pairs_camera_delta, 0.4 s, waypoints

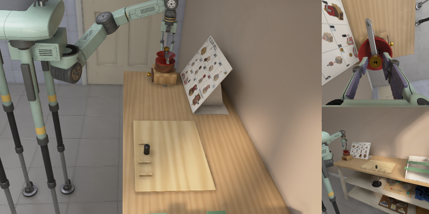R 34 -339 1643, -9 82 57, -99 -13 3, 38. Base. Camera 1710, 8 -82 -57

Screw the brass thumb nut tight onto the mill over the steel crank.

position x=+0 y=+0 z=-1 rotation rx=+4.5 ry=-41.6 rz=-29.0 | base forward=+0 left=+0 turn_left=+0.0
